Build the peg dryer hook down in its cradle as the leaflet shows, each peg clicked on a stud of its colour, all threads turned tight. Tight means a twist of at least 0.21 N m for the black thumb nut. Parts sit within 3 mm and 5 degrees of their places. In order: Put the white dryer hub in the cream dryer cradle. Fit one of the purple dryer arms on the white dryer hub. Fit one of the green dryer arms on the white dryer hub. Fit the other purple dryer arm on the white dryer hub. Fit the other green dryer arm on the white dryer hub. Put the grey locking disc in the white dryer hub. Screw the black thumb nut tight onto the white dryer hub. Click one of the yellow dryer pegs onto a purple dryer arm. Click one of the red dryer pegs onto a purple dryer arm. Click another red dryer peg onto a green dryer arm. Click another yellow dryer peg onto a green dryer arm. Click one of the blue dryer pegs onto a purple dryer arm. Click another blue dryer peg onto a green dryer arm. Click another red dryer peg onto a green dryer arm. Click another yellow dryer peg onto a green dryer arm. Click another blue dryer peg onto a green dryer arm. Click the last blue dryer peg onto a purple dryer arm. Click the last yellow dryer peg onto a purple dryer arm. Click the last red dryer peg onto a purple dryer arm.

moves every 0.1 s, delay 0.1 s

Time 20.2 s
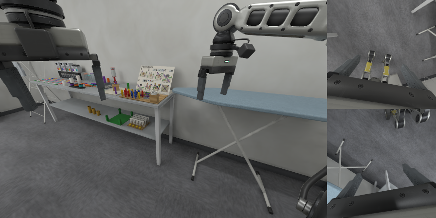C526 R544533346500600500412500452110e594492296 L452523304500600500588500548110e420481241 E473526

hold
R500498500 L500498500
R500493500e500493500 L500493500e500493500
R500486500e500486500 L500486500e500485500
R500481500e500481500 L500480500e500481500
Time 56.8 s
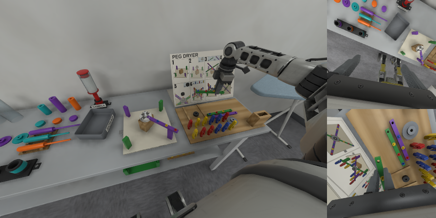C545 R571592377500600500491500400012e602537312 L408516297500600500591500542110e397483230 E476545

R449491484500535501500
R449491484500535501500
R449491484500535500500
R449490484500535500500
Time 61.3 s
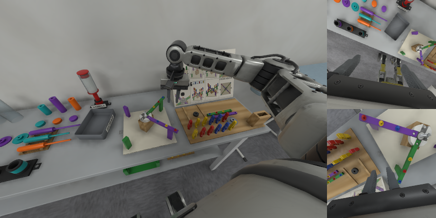C545 R514587351499600500400499498026e581539325 L408516297500600500591500542110e397483229 E476545

R552512505500470499500
R552512505500470500500
R552512505500470500500
R552512505500470499500
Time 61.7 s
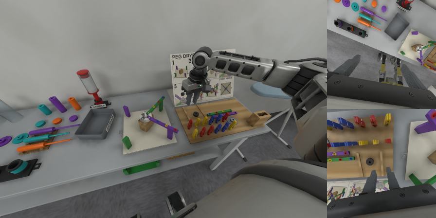C545 R537592354500600500411500454026e598538315 L408516297500600500591500542110e397483229 E476545

R552512505500470499500
R553512505500470500500
R553512505500470500500
R552511505500470500500
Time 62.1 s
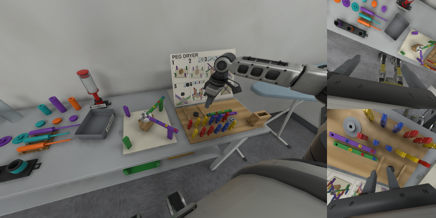C545 R561598356500600500441500419026e610536303 L408516297500600500591500542110e397483229 E476545

R552512505500470500500
R552512505500470499500
R552512505500470499500
R551512504500470500500
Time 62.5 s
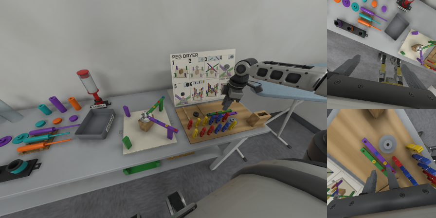C545 R581602359500600500476500403026e615533296 L408516297500600500591500542110e397483229 E476545

R546510504501473500500
R538508504501478500500
R521505502500487499500
hold
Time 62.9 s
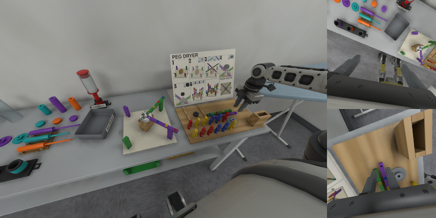C545 R604607361499600500522500402026e617532293 L408516297500600500591500542110e397483229 E476545

R500500500500499500500
hold
hold
R499510501
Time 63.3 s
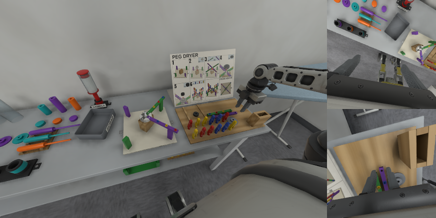C545 R606608361500600500526500403026e617532293 L408516297500600500591500542110e397483229 E476545

R498520501
R498521501
R500515501
R500508500
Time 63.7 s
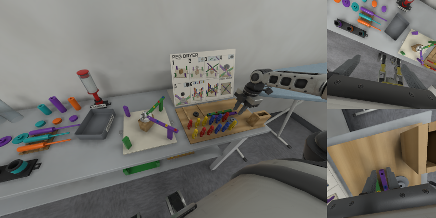C545 R605614362500600500526500403026e616534295 L408516297500600500591500542110e397483229 E476545

R500503500
hold
R500500500500500500473
hold
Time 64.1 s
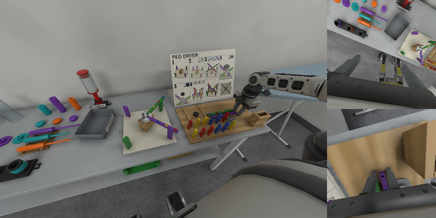C545 R605617362500600500526500403026e615535295 L408516297500600500591500542110e397483229 E476545

hold
hold
R502500500
R509499502
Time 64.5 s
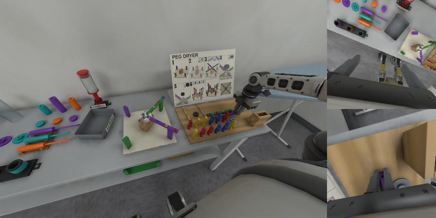C545 R605617362500600500526500403013e615535295 L408516297500600500591500542110e397483229 E476545

R517499504
R520500505
R519500504500500500513
R512500503
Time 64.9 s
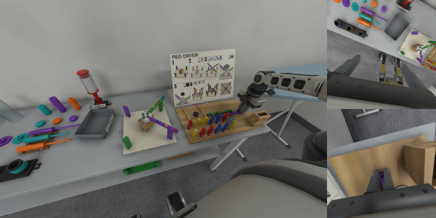C545 R613616363500600500526500403014e615535296 L408516297500600500591500542110e397483229 E476545

hold
hold
R499500499
R491500498
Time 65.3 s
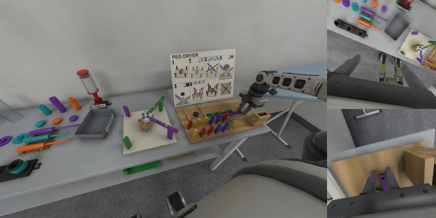C545 R614616364500600500526500403026e614536297 L408516297500600500591500542110e397483229 E476545

R483500496
R479500495
R481500495
R488500497
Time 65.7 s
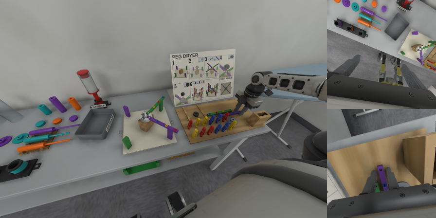C545 R607617362500600500526500403026e615535296 L408516297500600500591500542110e397483229 E476545

hold
hold
hold
R500500500500500500474
hold
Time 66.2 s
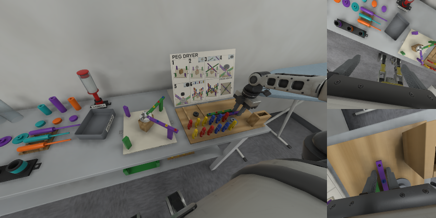C545 R605616362500600500526500403026e615535295 L408516297500600500591500542110e397483229 E476545

hold
hold
R500494500
R500482500
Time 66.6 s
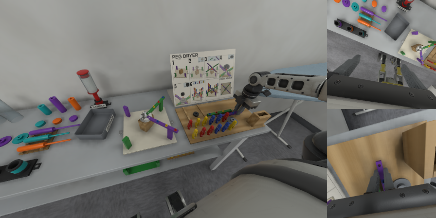C545 R605616362500600500526500403012e615535295 L408516297500600500591500542110e397483229 E476545

R491473499500502500500
R475472497500504500500
R461477495500506500500
R453482494500508500500
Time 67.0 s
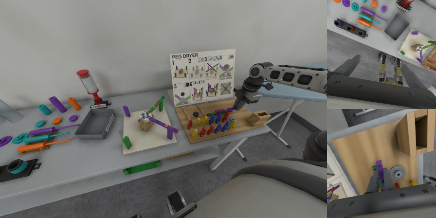C545 R598605361500600500521500402012e617532293 L408516297500600500591500542110e397483229 E476545

R449486494499509500500
R448487494499509500500
R448487494500508501500
R449487493500508501500e489502517 Le500500501
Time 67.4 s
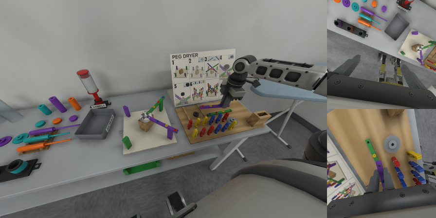C545 R576599357501600500508500400012e615534296 L408516297500600500591500542110e397483229 E476545

R449487493500509500500
R448486494500509500500
R448487493499509501500
R449487493500509501500
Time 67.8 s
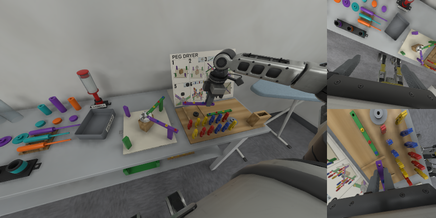C545 R553593354500600500495500400012e608535305 L408516297500600500591500542110e397483229 E476545

R449487493500508500500
R449487494500508500500
R449487494500509500500e466500526
R449486494500509500500e463497525
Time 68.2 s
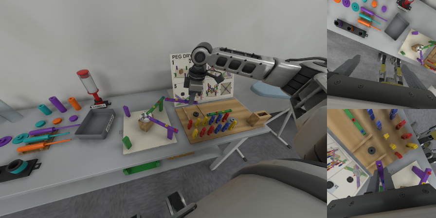C545 R530587351500600500482500402012e596538316 L408516297500600500591500542110e397483229 E476545

R448486494500509501500
R448487493500509501500
R449487493500508500500
R449487493500508500500
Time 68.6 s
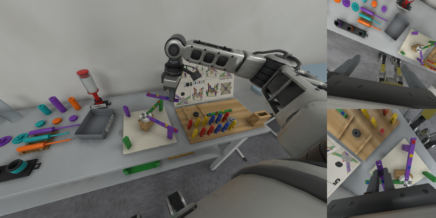C545 R510581348500600500471500404012e578537326 L408516297500600500591500542110e397483229 E476545

R449487494500509501500
R449487494500509501500
R449487494500508500500e452491504
R450490493500508500500e450488501
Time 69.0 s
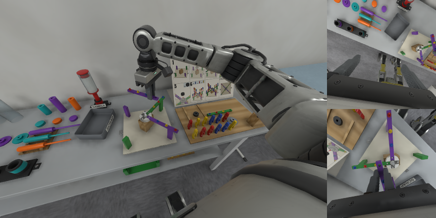C545 R484575344500600500457500410012e556535331 L408516297500600500591500542110e397483229 E476545

R460501495500507501500
R478519497
R493531499
R499534500
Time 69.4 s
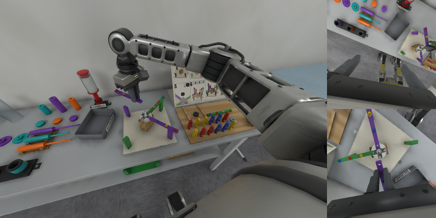C545 R470579342500600499450499413012e541534331 L408516297500600500591500542110e397483229 E476545

R500531501
R501529501
R501522500
R500510500
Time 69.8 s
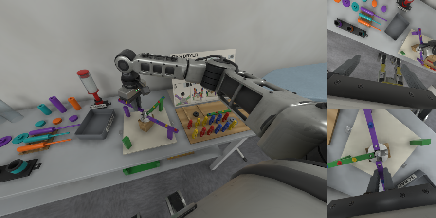C545 R470591342500600500450499413012e541541330 L408516297500600500591500542110e397483229 E476545

R500502500
hold
hold
R500501500
R500503499
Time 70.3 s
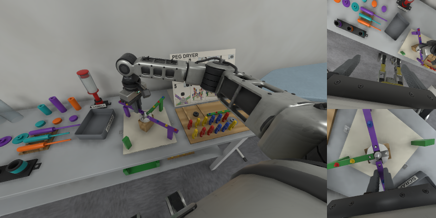C545 R470594342500600500450499413012e541543330 L408516297500600500591500542110e397483229 E476545

R501504499
R501504500
R500504500
R500505500
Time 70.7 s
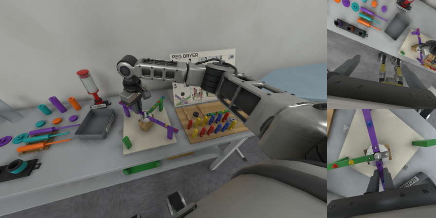C545 R470595342499600500450499413012e542543330 L408516297500600500591500542110e397483229 E476545

R500506500
R500506500
hold
hold
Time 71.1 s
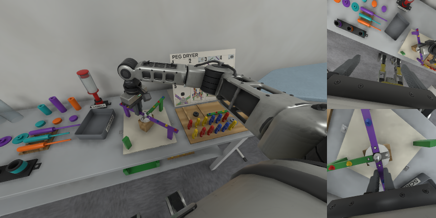C545 R470598342500600499450499413012e541545330 L408516297500600500591500542110e397483229 E476545

R500501500500501500511
hold
R500498500
R500487500
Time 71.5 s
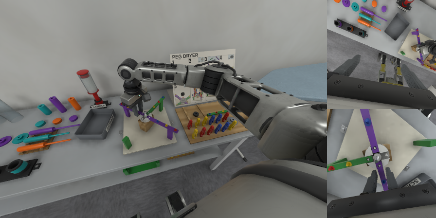C545 R470598342500600500449499414023e541545330 L408516297500600500591500542110e397483229 E476545

R503474501500499500500
R514468502500497500500e512482504
R526469504500495500503
R538482506500493500500
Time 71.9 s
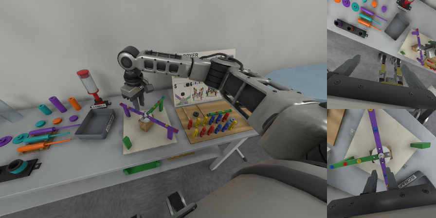C545 R474587342500600500452500412026e544540331 L408516297500600500591500542110e397483229 E476545

R547498508500491499500
R552508509500490499500
R552511509500490500500
R552512509500490500500
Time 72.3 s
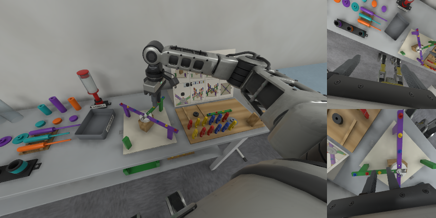C545 R495586346500600500465500406026e562539330 L408516297500600500591500542110e397483229 E476545

R552513509500490500500
R552512508500491500500e544498482
R552511508500491499500e539497481
R551512509500490499500e535497480
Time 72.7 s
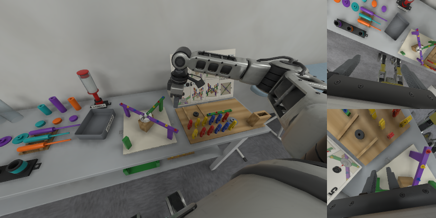C545 R518591351499600500479500402026e583540324 L408516297500600500591500542110e397483229 E476545

R551512509500490500500
R552512509500490500500
R552512509500490500500
R552512509500490500500
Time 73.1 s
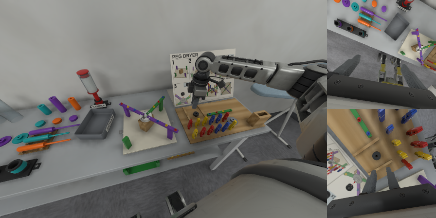C545 R538596354500600500492500400026e599538314 L408516297500600500591500542110e397483229 E476545

R552511509500490499500
R552511509500490499500
R552512508500490500500
R552512508500490500500
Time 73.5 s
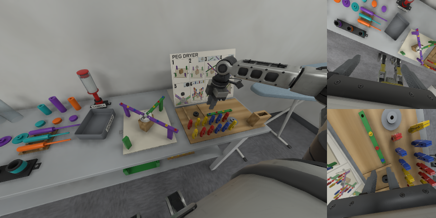C545 R565602359500600500509500400026e608537305 L408516297500600500591500542110e397483229 E476545

R551511509500490500500
R547511508500491500500
R541510507500492499500
R524505504
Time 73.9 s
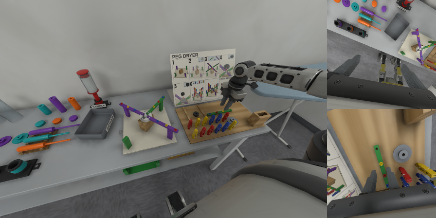C545 R586607363500600500523500403026e613535299 L408516297500600500591500542110e397483229 E476545

R507501501
R500500500
hold
R500502500
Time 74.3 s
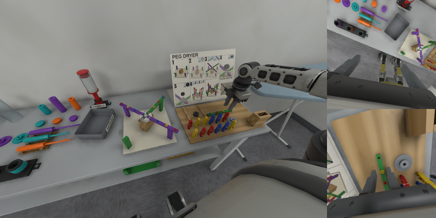C545 R590608364500600500526500403026e614535298 L408516297500600500591500542110e397483229 E476545

R499511500
R499520500
R499520500
R500515500
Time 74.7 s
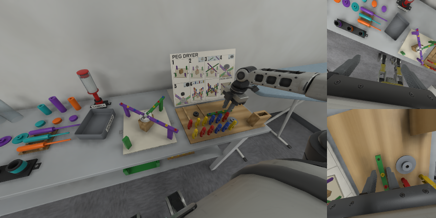C545 R590613364500600499526499403026e613536299 L408516297500600500591500542110e397483229 E476545

R500508500
R500503500
hold
R500500500500499500473
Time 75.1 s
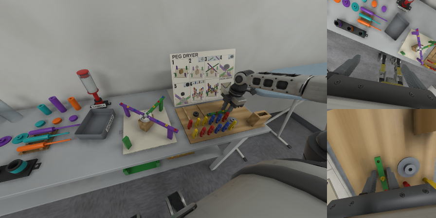C545 R590617364500600500526499403026e612537300 L408516297500600500591500542110e397483229 E476545

hold
hold
hold
R499498500
R497488499
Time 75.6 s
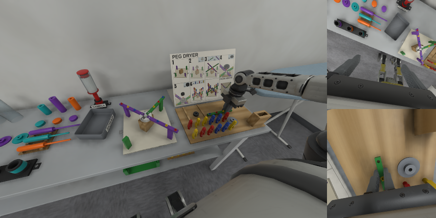C545 R590617364500600500526499404012e612537300 L408516297500600500591500542110e397483229 E476545

R492478498501499500500
R478477493500496500500
R463480488499493500500
R454483486500491500500
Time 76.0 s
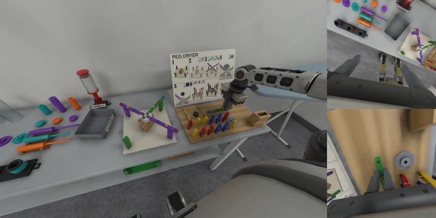C545 R585609362500600500529500404012e613535298 L408516297500600500591500542110e397483230 E476545

R452484485500491501500e496498508
R452484485500491501500
R452484486500491500500
R452485485499491500500
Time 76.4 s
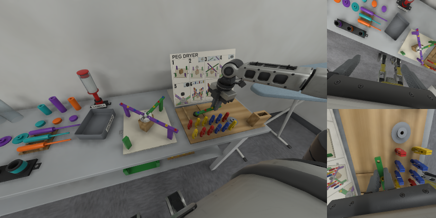C545 R567603356500600500540500408012e611535301 L408516297500600500591500542110e397483230 E476545

R452484485499491500500
R453484485499491500500
R453484485500491501500
R452485485500491501500e475500523
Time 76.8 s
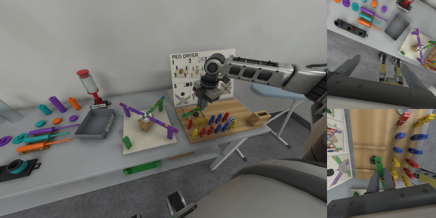C545 R543595348501600500554500416012e604537310 L408516297500600500591500542110e397483229 E476545

R452485485500491500500
R452484485500491500500
R452484486500491500500
R453484486499491500500
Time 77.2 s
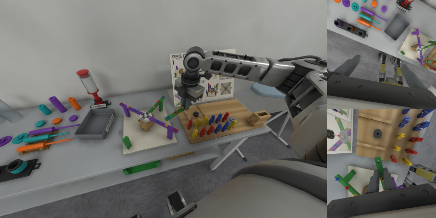C545 R525589342500600500564500423012e591538320 L408516297500600500591500542110e397483229 E476545

R453485485499491501500
R452484485500491501500
R452484485500492500500
R452484485500491500500e453490511
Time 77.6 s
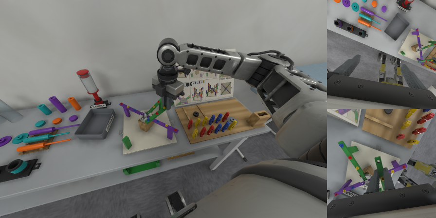C545 R501580334500600500575500434012e572537328 L408516297500600500591500542110e397483229 E476545

R453485485500491501500
R453488486500491501500
R457494487500492500500
R473509492500495500500
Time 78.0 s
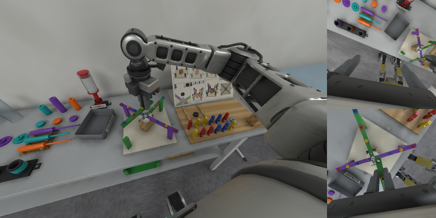C545 R480574327500600500584500445012e550534332 L408516297500600500591500542110e396483229 E476545

R489525497
R498533499500499501500
R500533500
R501530500
